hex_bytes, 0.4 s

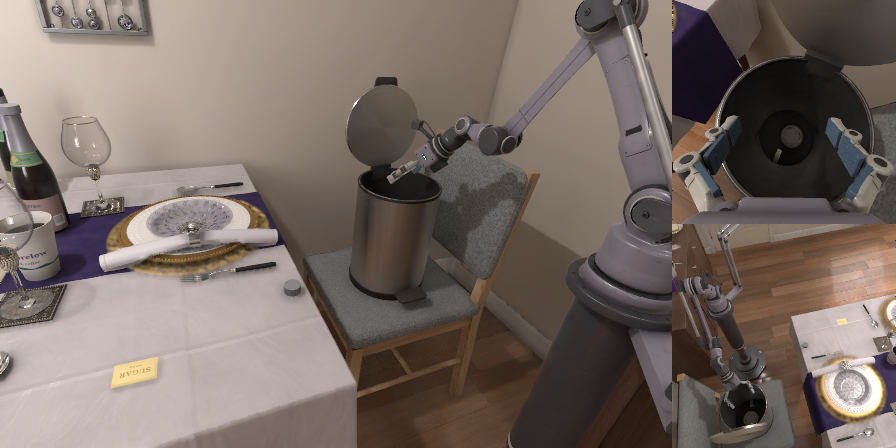R 211 399 1009, -50 73 46, 67 0 74, 106. Camera 504, 3 49 87, 100 -6 0

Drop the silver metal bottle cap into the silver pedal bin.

8603AA65C9577FB68F1BB
